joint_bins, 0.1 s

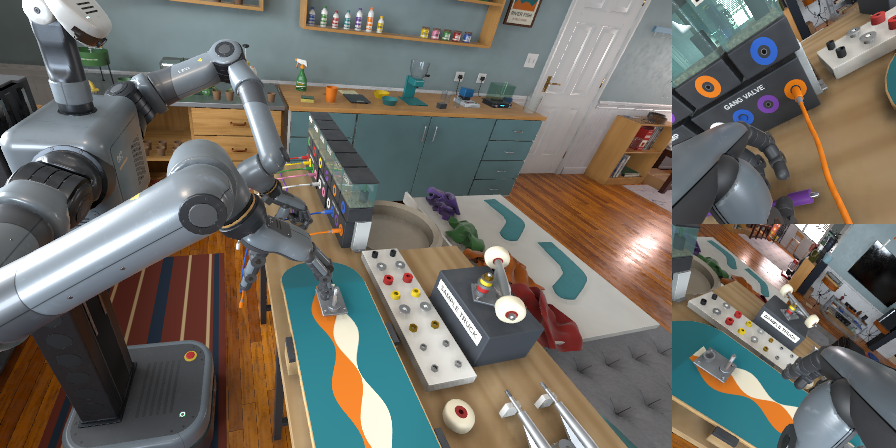R joints -22 85 49 106 -91 82 -173, 444 -421 1174, 0 0 -100, 100 0 0, 96, tips 17 -13 122, 29 106 123, 6 107 125, -18 107 121. L joints 112 42 -111 107 -113 61 -65, 518 11 956, 3 -8 -100, -96 -28 -1, 7, tips 17 -30 107, 25 -63 109, 6 -44 75, -13 -40 67. Torso joints 664. Base. Camera 393 -825 1570, 24 79 -56, 97 -21 12

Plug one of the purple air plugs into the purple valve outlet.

128 128 128 128 128 128 128 255 128 128 128 128 128 128 128 128 128 128 128 128 129 132 127 129 129 127 125 19 128 128 128 128 128 128 128 128 128 128 128 128 128 128 128 128
